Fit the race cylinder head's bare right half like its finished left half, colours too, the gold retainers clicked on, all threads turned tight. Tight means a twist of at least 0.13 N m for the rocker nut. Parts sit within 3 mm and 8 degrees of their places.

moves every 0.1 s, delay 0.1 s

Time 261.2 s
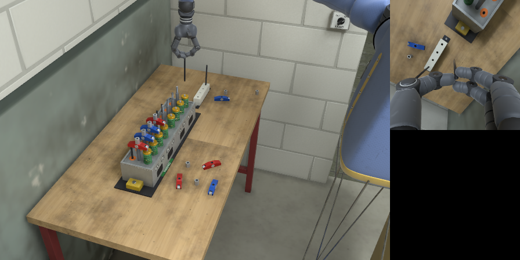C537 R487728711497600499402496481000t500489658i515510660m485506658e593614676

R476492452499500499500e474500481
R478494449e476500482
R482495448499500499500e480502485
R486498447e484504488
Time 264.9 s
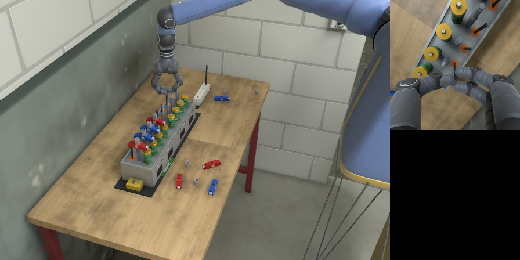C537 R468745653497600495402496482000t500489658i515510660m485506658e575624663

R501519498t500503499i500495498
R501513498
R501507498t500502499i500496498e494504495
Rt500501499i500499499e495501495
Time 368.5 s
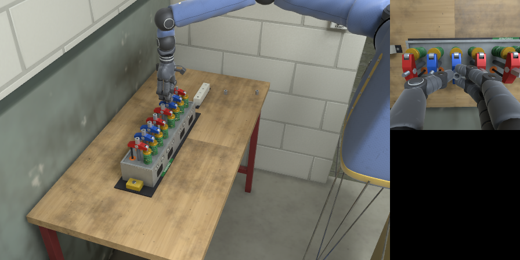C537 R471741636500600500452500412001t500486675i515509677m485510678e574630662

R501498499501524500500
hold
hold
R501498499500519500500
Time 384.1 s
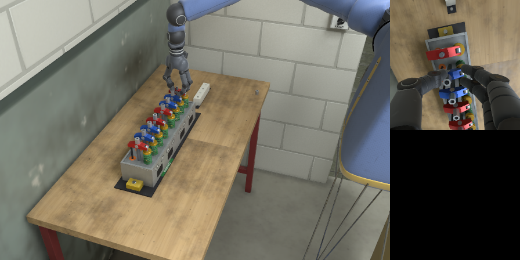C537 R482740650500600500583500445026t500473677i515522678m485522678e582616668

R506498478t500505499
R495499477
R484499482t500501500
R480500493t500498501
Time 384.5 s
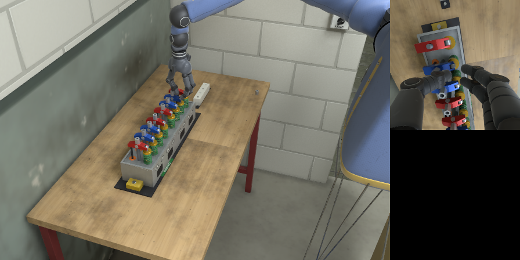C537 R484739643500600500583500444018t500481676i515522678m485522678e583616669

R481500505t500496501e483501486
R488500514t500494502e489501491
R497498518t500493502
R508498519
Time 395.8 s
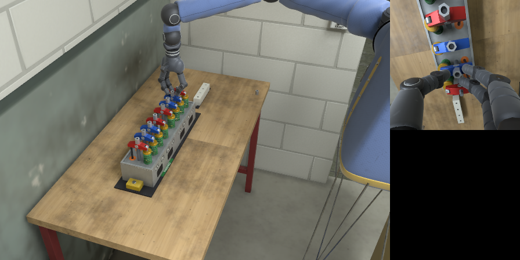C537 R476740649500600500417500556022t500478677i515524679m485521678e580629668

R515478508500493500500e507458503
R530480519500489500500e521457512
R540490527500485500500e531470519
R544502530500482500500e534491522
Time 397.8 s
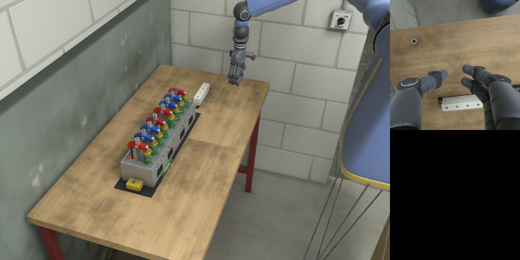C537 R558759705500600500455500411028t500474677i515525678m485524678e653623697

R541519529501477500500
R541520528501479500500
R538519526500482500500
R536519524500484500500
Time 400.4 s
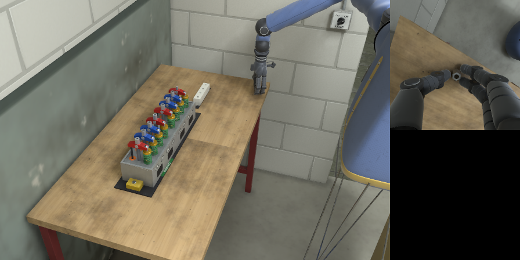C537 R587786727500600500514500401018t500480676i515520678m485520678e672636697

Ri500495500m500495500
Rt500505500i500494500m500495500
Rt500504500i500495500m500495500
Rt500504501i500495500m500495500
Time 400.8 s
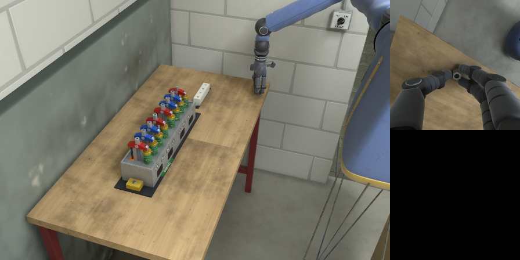C537 R587786728500600500514500401011t500482676i515516678m485516678e671636697

Rt500504500i500494500m500495500
Rt500499500i500499500m500495500
Rm500494499
Rt500503499i500497499m500498499
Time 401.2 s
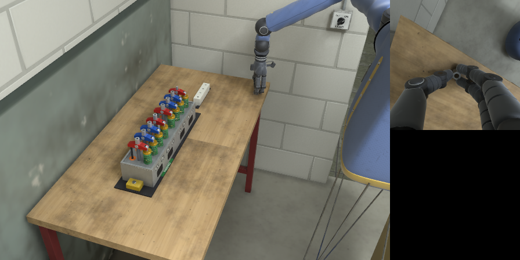C537 R587786728500600500514500401006t500484677i515512679m485513679e671636697

Rt500508497i500494498m500497498
Rt500510497i500493498m500495498
Rm500494497
hold
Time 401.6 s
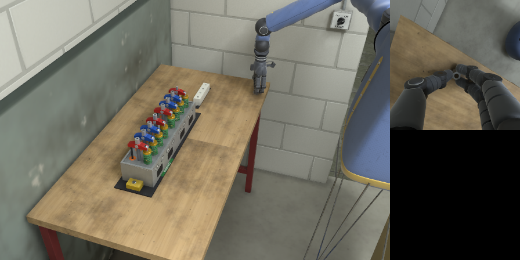C537 R587786728500600500514500401004t500485677i515511678m485512678e671636697

Rt500508497i500493497
hold
R501497498
R500488498500499500500t500509497
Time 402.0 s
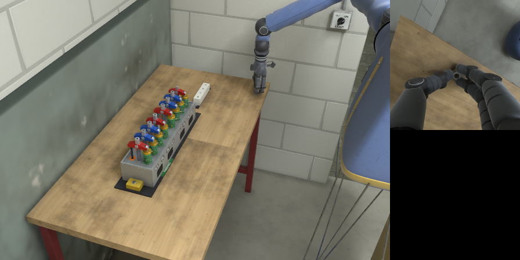C537 R587786728500600500514500401003t500485677i515511678m485511678e671636697

R497477496500497500500
R486468489500492500500m500494498
R474464482500487500500t500509496i500492497m500493498e485488501
R465465477500482500500t500510496
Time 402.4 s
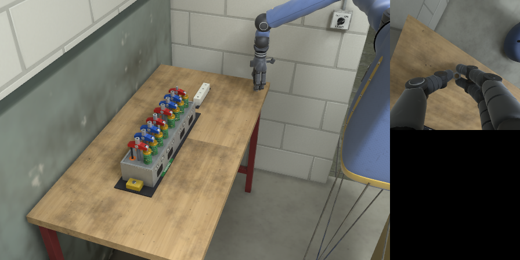C537 R584778726500600500520500402003t500486677i515511678m485512678e673634697

R461469474500479499500m500492497
R459473472500477499500
R458475472500475500500
R458476472500473500500e462487497
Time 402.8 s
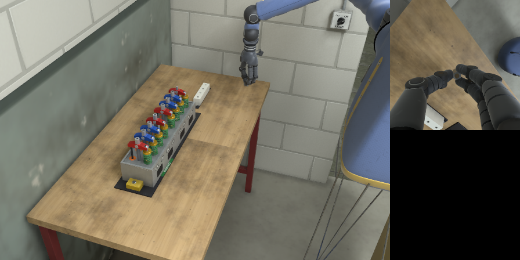C537 R570766717500600500544500410003t500486677i515511678m485512678e663629697

R458477471500472500500
R457478470500471500500
R458480470500471500500
R457480471500470500500
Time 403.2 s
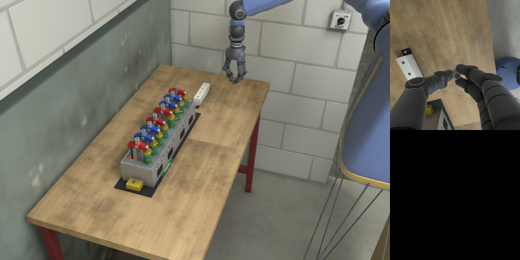C537 R549756704500600501580500440002t500486677i515511678m485512678e647623696

R456481471499469500500e456488489
R456481470499469500500e456486487
R457482471500470501500e456487485
R457482470500471501500
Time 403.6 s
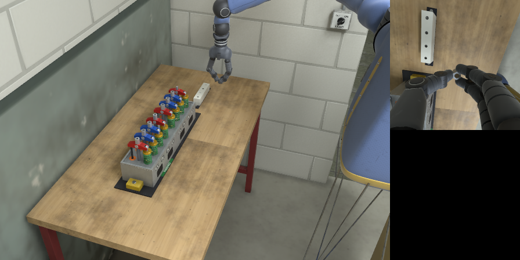C537 R529748692501600500598499482002t500486677i515511678m485512678e628617692

R457482470500472501500
R457484471500473500500
R456484470500473500500
R455484470500476501500e453490474
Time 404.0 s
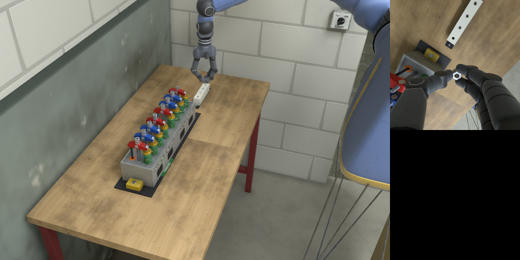C537 R510741680500600500597500525002t500486677i515511678m485512678e610611684

R456485470500478501500
R458486471501480501500
R460488472501483501500
R469492478500489500500
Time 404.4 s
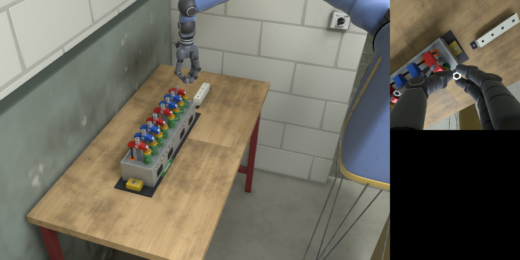C537 R490736668500600500583500557002t500486677i515511678m485512678e591606673

R480497485500493500500
R491498493
hold
hold
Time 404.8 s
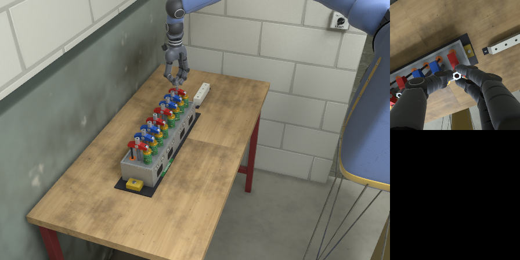C537 R479734662501600500575499566002t500486677i515511678m485512678e581606666

hold
R500502498
R500506498501500501500
R500507498
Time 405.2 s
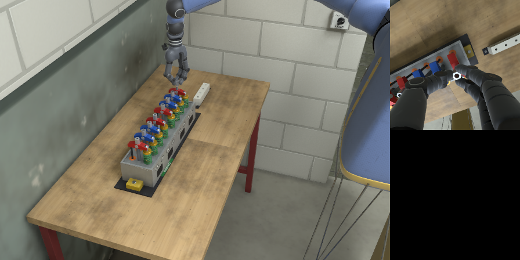C537 R479734662500600500575500566002t500486677i515511678m485512678e581606666

R501506499
R501507499
R501509499
hold
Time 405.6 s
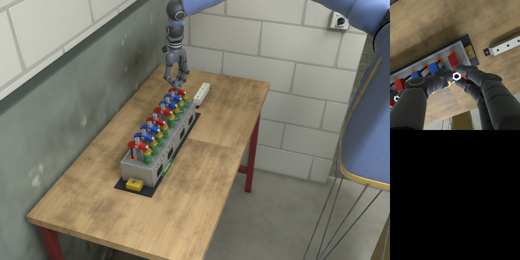C537 R479737661499600501575500566002t500486677i515510678m485511678e581607666

hold
hold
R502501500
R501493499
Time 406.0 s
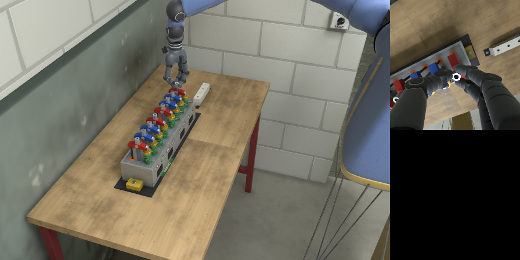C537 R479738662499600501575500566002t500486677i515510678m485511678e581608666

R501485498500500500500
R502486497
R501490497
R501494499
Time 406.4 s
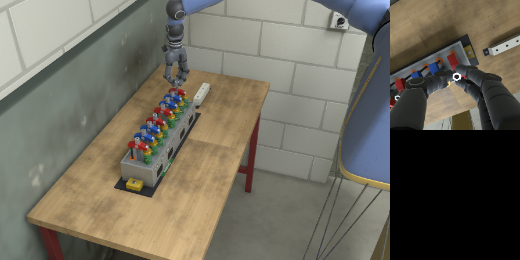C537 R479735662500600501575500566002t500486677i515510678m485511678e582606666

R500497499
hold
R501498498
hold
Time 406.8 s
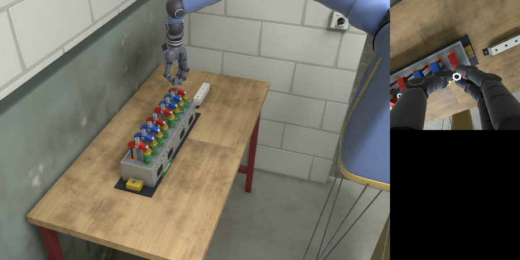C537 R479734662500600501575500566002t500486677i515510678m485511678e582606666

hold
hold
R500502500499500500500
R500506500498500500500
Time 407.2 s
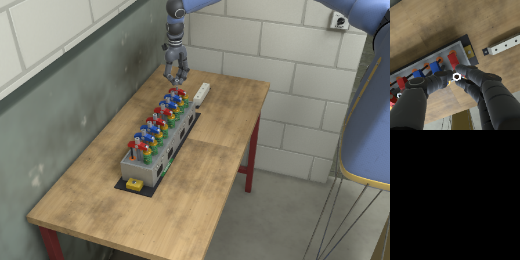C537 R479734662500600501575500566002t500486677i515510678m485511678e582606666

R500507500
R501507499
R501507498
R501506498
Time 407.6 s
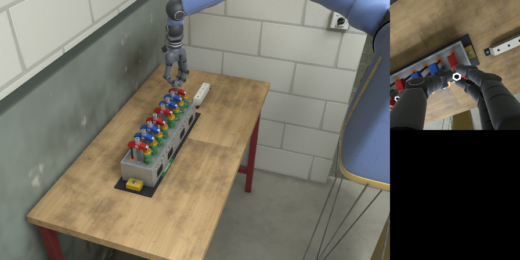C537 R479737662500600499575501566002t500486677i515510678m485511678e581608666

hold
R501499499
hold
hold
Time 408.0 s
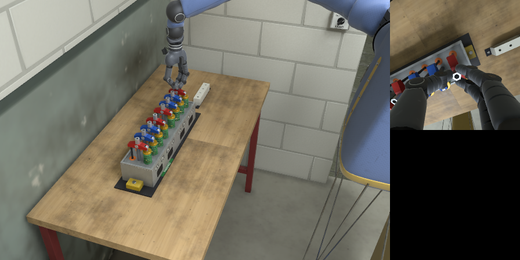C537 R479739662500600499575501566002t500486677i515510678m485511678e581609666

R500499499501521500500
R500499499501542499500e497515500
R500499500501550499500
R501499500501550500500
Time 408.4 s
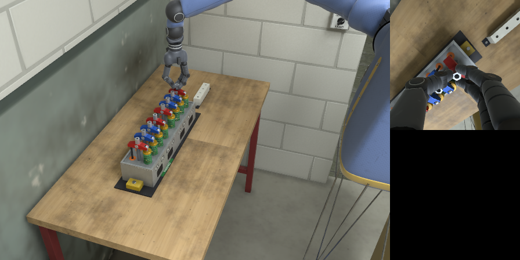C537 R479739662500600500595500532002t500486677i515510678m485511678e581612667

R501498500501551500500
R501498500500551500500
R501498500500546500500t500507497i500495498m500495498e498515500
R501497499500527500500t500502499i500498499m500498499
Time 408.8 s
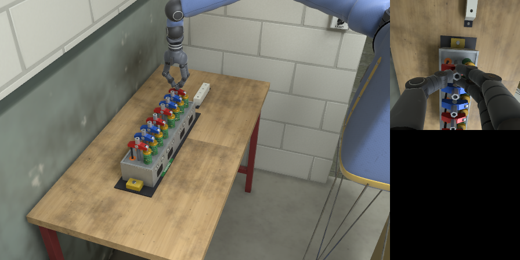C537 R479739663500600500594500466002t500486677i515510678m485512678e583619669

R501496498t500499500i500501500m500501500
R501496498500501500500t500497500i500502500m500502500
Rt500497500i500503500m500503500
Rt500496500i500505500m500504500
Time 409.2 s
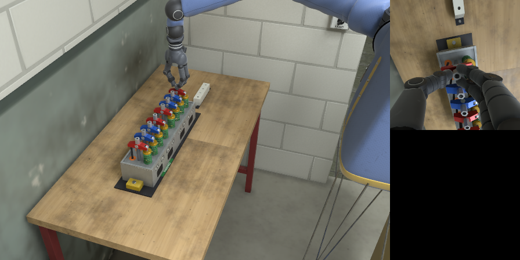C537 R479739663500600500583500445007t500484677i515512679m485514678e584620670

Rt500493500i500511499m500508499
Rt500495500i500511499m500508500
Ri500506500m500505500
Ri500501500
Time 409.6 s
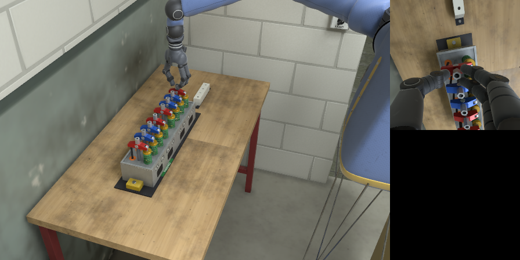C537 R479739663500600500583500445021t500478677i515522678m485521678e584620670

R507498499
R518499501
R524499499
R524499494
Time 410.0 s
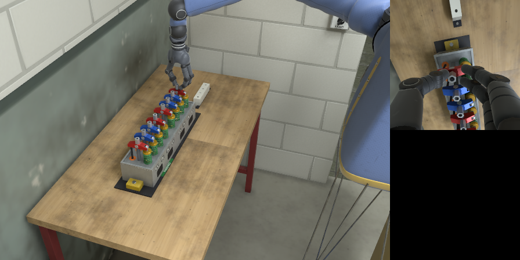C537 R484739664500600500583500445024t500475678i515522678m485522678e587620672

R517499485500500499500t500503499
R508499478e496497497
R496499477t500503498e487489490
R485498481e480490485
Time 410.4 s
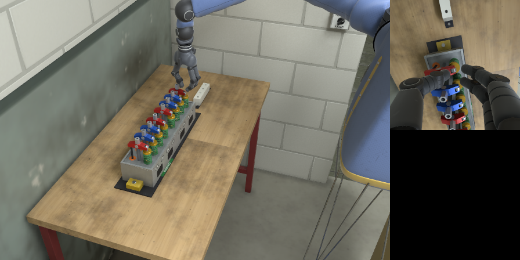C537 R490739658500600500583500444020t500480676i515522678m485522678e592619675

R480499491t500497501
R480500503t500495502
R487501513
R496499518t500495502
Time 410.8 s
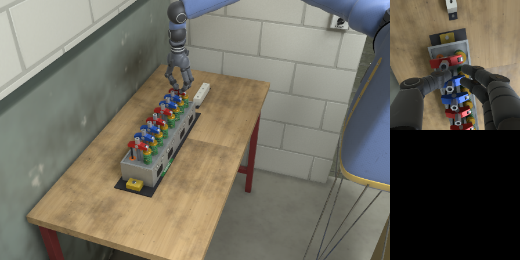C537 R482739655501600500583500445019t500481675i515522678m485522678e584616670

R507498519t500495502
R515498515
R519498506t500502499
R519498495t500504499
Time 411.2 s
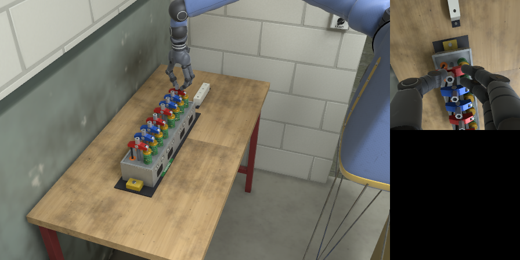C537 R484739664500600500583500445027t500472678i515522678m485522678e586616671

R515499486
R507499478t500506498
R496499477
R485499481t500502499
